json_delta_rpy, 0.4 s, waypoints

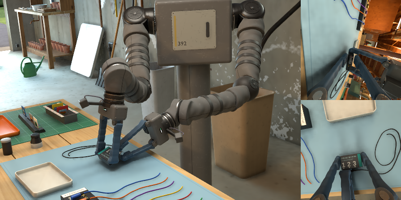R 671 -319 37, 14 -19 -97, -82 -58 -1, 69. L 665 -273 41, 55 -78 -29, 17 -24 96, 21. Camera 1882 -133 564, -96 -3 -29, -2 100 -5

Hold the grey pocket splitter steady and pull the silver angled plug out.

{"right": {"position": {"x": 0.0, "y": 0.0, "z": 0.3}, "grip": 0.48}, "left": {"position": {"x": 0.7, "y": -0.1, "z": -0.3}, "grip": 0.00}}
